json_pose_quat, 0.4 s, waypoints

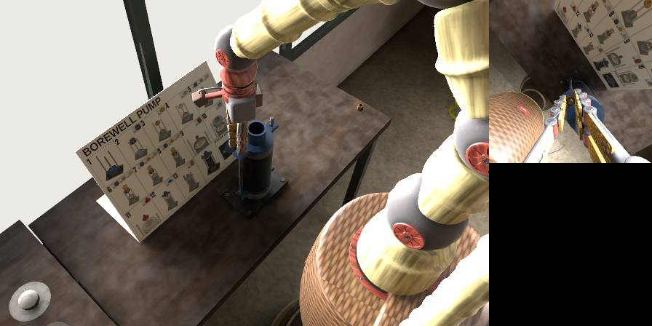R 444 -55 264, 0 0 -100, 74 -68 0, 16. Base. Camera 82 470 1060, 33 -49 -81, -84 -55 -1
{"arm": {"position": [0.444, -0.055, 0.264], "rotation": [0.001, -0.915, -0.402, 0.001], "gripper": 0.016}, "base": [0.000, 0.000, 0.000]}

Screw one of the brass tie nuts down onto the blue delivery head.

{"arm": {"position": [0.444, -0.055, 0.263], "rotation": [0.001, -0.979, -0.203, 0.000], "gripper": 0.000}}
